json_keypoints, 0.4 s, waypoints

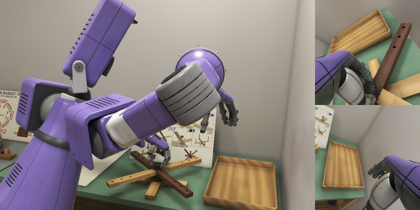R 404 -267 380, 0 0 -100, 100 0 0, 96, tips 15 -12 123, 21 106 124, 4 106 125, -13 107 122. L 470 88 99, -5 6 -100, -72 69 7, 23, tips 13 -26 124, 24 -63 125, 7 -65 125, -10 -43 56. Base. Camera -340 -862 699, 62 74 -26, 76 -65 0
{"right": {"points": [404.0, -266.9, 500.4, 345.9, -267.0, 380.4, 461.9, -266.7, 380.3], "thumb": [14.9, -12.0, 123.1], "index": [21.1, 105.6, 124.2], "middle": [4.0, 106.3, 125.3], "ring": [-12.5, 106.7, 121.6]}, "left": {"points": [475.6, 81.7, 219.1, 454.5, 103.4, 101.0, 485.6, 73.5, 97.8], "thumb": [12.6, -25.5, 124.2], "index": [23.9, -62.8, 124.7], "middle": [6.7, -64.6, 124.9], "ring": [-9.8, -42.7, 55.7]}, "base": [0.0, 0.0, 0.000]}

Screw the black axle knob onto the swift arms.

{"right": {"points": [404.3, -267.1, 500.7, 346.3, -267.1, 380.7, 462.3, -267.0, 380.7]}, "left": {"points": [469.8, 81.6, 217.3, 470.4, 103.4, 98.4, 470.3, 75.1, 96.6], "thumb": [16.1, -54.0, 114.5], "index": [21.5, -48.4, 120.0], "middle": [5.7, -50.6, 118.9], "ring": [-9.8, -42.2, 55.8]}, "base": [-0.1, -0.1, 0.000]}
